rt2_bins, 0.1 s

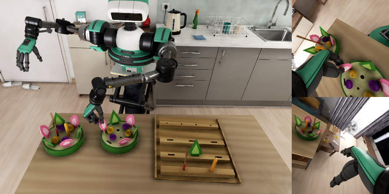R 392 -438 1092, 0 0 -100, 100 0 0, 96, tips 15 -12 123, 21 106 124, 4 106 125, -13 107 122, -28 104 102. L 549 13 936, -1 38 -92, -4 92 38, 0, tips 15 -39 125, 24 -55 125, 7 -53 125, -10 -42 57, -22 -41 52. Base. Camera 1191 392 1630, -78 -19 -60, -26 96 3

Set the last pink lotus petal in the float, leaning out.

0 128 128 128 128 128 128 0 128 128 128 128 128 128 128 128 128 128 128 128 128 128 128 128 128 127 128 128 128 255 128 128 128 128 128 128 128 128 128 128 128 128 128 128 128 128 128 128
